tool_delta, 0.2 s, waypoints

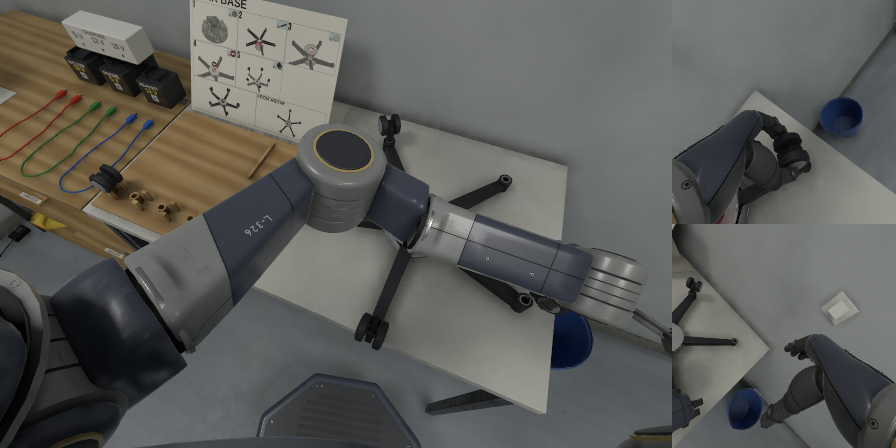R 486 257 289, 0 100 0, 16 0 99, 96, tips 15 -12 123, 21 106 124, 4 106 125, -13 107 122, -28 104 102. L 367 537 198, 0 100 0, -70 0 -71, 41, tips 15 -18 124, 24 -74 125, 7 -75 125, -10 -43 56, -22 -41 51. Base. Head 9 58. Camera 641, 0 85 53, 100 0 0

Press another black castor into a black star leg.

R500500500 L500500500500500500486t505458484i497523493m499522492r500501500l501501500 B500500500
